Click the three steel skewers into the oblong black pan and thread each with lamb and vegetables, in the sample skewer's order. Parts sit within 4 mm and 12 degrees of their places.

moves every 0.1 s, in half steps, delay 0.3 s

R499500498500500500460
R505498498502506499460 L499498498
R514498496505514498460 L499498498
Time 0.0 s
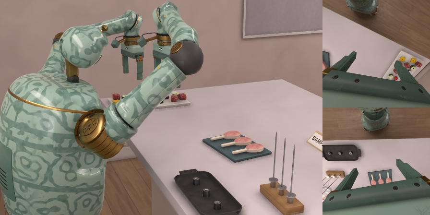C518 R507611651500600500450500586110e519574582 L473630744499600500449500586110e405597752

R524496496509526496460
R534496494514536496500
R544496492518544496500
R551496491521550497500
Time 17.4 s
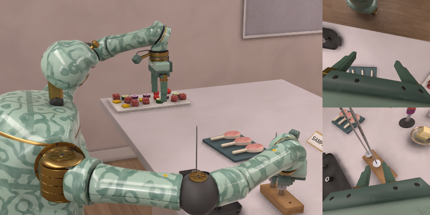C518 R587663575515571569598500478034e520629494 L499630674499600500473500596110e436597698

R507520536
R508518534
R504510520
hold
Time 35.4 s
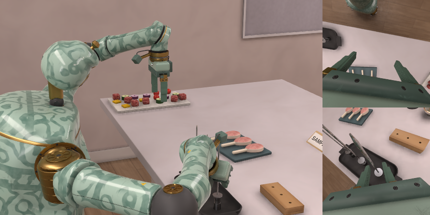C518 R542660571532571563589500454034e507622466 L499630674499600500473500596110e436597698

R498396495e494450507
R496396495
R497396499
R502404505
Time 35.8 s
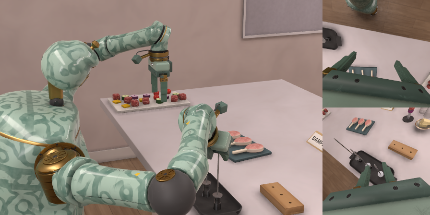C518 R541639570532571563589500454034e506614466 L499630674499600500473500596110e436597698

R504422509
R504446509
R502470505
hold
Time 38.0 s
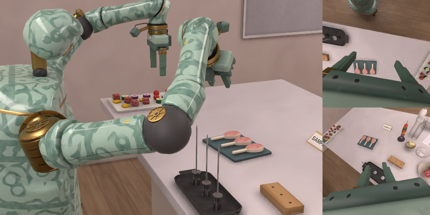C518 R541589571532571563589500454034e504584476 L499607674500600500473500596110e431570692

hold
hold
hold
L502496499504508498460
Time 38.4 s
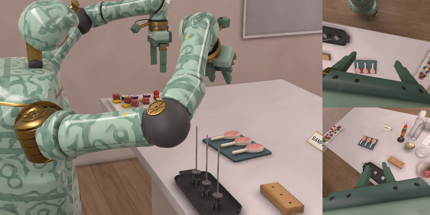C518 R542587572532571563589500454034e504581476 L499605674499600499473500596110e431565692

L508498499505520496460
L515498495506532493460
L519496494507540491466
L520496491509548490500
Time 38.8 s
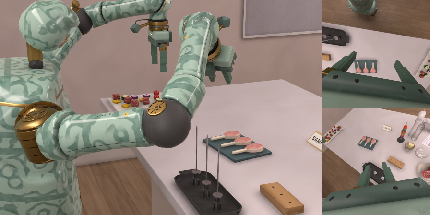C518 R542587572532571563589500454034e504582476 L500604674500600501477499597095e432565691

L521498493510554489500
L523500492515556489500
L524500494515554489500
L523500492518554490500
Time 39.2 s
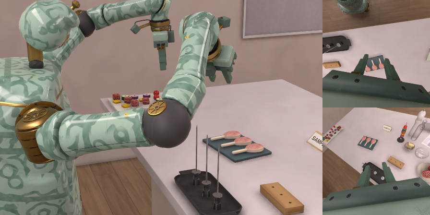C518 R542587572532571563589500454034e504581476 L504604672508600505508495600046e434567692

L524500494518554492500
L525500491521554493500
L525500493521554493500
L523502492522554495500
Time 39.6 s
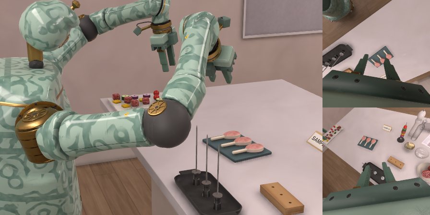C518 R542587572532571563589500454034e504581476 L509604671518598511546481587046e436571693

L523504492524552496500
L524504494527552497500
L524504494528550499500
L524504494529550501500
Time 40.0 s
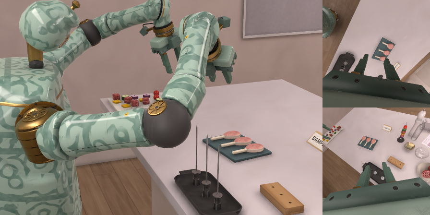C518 R542587572532571563589500454034e504581476 L515605669528595517574468558046e439575693

L523506492530550500500
L523508492531548502500
L521508493534548503500
L524506494534548503500
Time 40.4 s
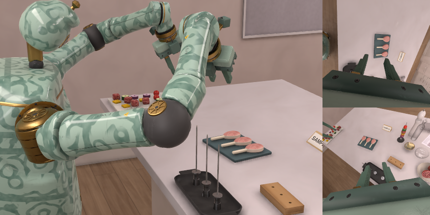C518 R542587572532571563589500454034e504581476 L520606668536590524589459519046e443579692

L524508494535546504500
L524510494535544506500
L521510493538544507500
L521510493538542507500
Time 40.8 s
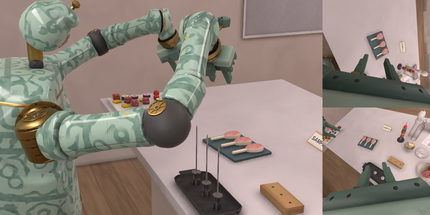C518 R542587571532571563589500454034e504581476 L525608667544584531590462477046e446584691

L521512493539540509500
L521512493537538510500
L517510495532532508500
L514508496525524507500
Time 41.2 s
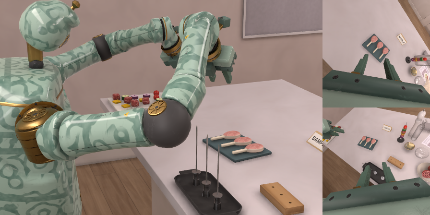C518 R542587572532571563589500454034e504581476 L530610665550577538578478442046e450588690

L509504496519518505500
L504502498512510503500
hold
hold
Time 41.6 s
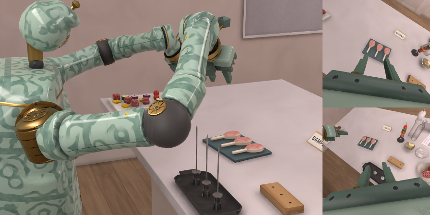C518 R542587572532571563589500454034e504581476 L534612664555572543564497423046e453592688

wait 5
L497498499 B498500497
B494502489
B488504477
B481506464
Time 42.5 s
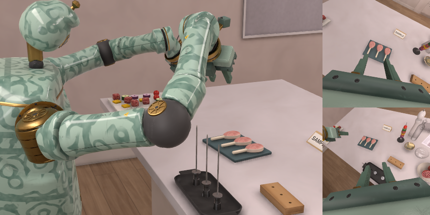C518 R542587572532571563589500454034e504581476 L534613664555571544562501421046e453592688

B475508452
B470510443
B466512435
B463513429
